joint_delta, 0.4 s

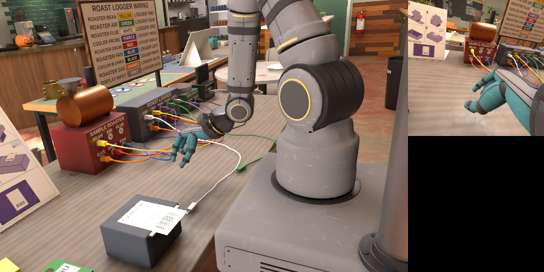R joints 34 25 -4 143 -53 -45 60, 403 -103 88, 32 47 -82, 87 -50 5, 14, tips 12 21 104, 13 58 106, 5 36 62. Torso joints 584. Base. Camera 0 523 448, 43 -82 -37, -90 -43 -8

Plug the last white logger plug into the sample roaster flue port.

R565539453458169426549499t500499500i500500500m500500500 B500500500
